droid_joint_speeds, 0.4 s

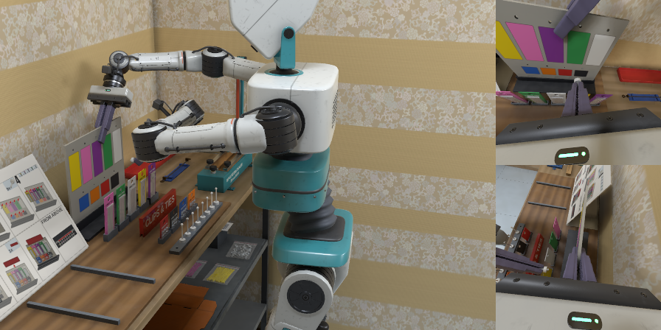R joints 98 21 -102 43 -44 74 -68, 644 -88 1055, 6 60 -79, 100 -9 0, 6. L joints 80 1 -91 96 33 -83 104, 530 -122 984, 72 -18 -67, -1 -97 25, 3. Torso joints 393. Base. Camera -162 1564 1623, 19 -92 -34, -98 -21 1

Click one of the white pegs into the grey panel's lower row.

[0.00, 0.00, 0.00, 0.00, 0.00, 0.00, 0.00, 1.00, -0.17, -0.23, -0.22, -0.66, -0.39, 0.47, -0.10, 1.00, 0.000, 0.000, 0.000, 0.000]
